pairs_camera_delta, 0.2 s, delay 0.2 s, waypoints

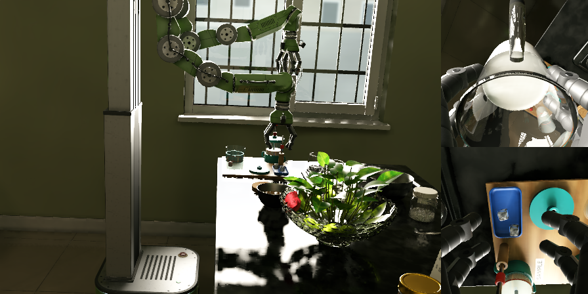R 240 -7 1961, -5 97 24, -100 -5 0, 64, tips 18 -43 147, 18 37 147, -18 37 147, -18 -37 147. L 314 -350 2229, -4 97 25, 50 23 -83, 65, tips 19 42 146, 18 -39 146, -18 -40 146, -18 43 146. Base. Camera 1354, 4 -97 -24

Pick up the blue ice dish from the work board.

R: position x=+11 y=+26 z=+19 rotation rx=+0.4 ry=-0.4 rz=-0.7 grip=+1 thumb thumb_x=+0 thumb_y=+1 thumb_z=+0 index index_x=+0 index_y=+2 index_z=+0 middle middle_x=+0 middle_y=+3 middle_z=+0 ring ring_x=+0 ring_y=-2 ring_z=+0 | L: position x=+0 y=-3 z=+0 grip=-14 thumb thumb_x=-1 thumb_y=-28 thumb_z=-6 index index_x=+3 index_y=+43 index_z=-14 middle middle_x=+2 middle_y=+43 middle_z=-14 ring ring_x=+2 ring_y=-45 ring_z=-14 | base forward=+0 left=+0 turn_left=+0.0
